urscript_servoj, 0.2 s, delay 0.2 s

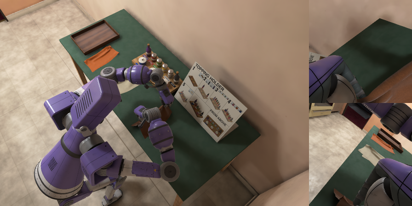R joints 112 48 -65 124 100 -71 -16, 406 -43 113, 1 1 -100, 0 100 1, 0, tips 15 27 124, 19 40 122, 6 45 63, -10 44 55. L joints 120 15 -75 67 104 -71 -42, 589 -59 95, 0 -1 -100, 1 100 -1, 1, tips 15 -27 124, 18 -41 122, 6 -45 63, -10 -43 56. Torso joints 276. Base. Camera 80 -618 1367, 31 42 -85, 79 -62 -1
servoj([1.9606, 0.8363, -1.1421, 2.1646, 1.7531, -1.2333, -0.2840]) # right
rq_move(254) # right
set_thumb([0.015, 0.027, 0.124]) # right
set_index([0.019, 0.040, 0.122]) # right
set_middle([0.006, 0.045, 0.063]) # right
set_ring([-0.010, 0.044, 0.055]) # right
servoj([2.0965, 0.2644, -1.3043, 1.1666, 1.8167, -1.2477, -0.7365]) # left
rq_move(252) # left
set_thumb([0.015, -0.027, 0.124]) # left
set_index([0.018, -0.041, 0.122]) # left
set_middle([0.006, -0.045, 0.063]) # left
set_ring([-0.010, -0.043, 0.056]) # left
set_torso([0.276])
set_base([0.000, 0.000, 0.0000])

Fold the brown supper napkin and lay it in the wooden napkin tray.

servoj([2.0165, 0.8603, -1.1351, 2.1606, 1.8134, -1.2502, -0.2826]) # right
rq_move(255) # right
set_thumb([0.016, 0.034, 0.123]) # right
set_index([0.019, 0.037, 0.120]) # right
servoj([2.1529, 0.2349, -1.3151, 1.1363, 1.8499, -1.2645, -0.7185]) # left
rq_move(255) # left
set_thumb([0.016, -0.034, 0.123]) # left
set_index([0.019, -0.038, 0.121]) # left
set_torso([0.275])
set_base([0.000, 0.000, 0.0003])
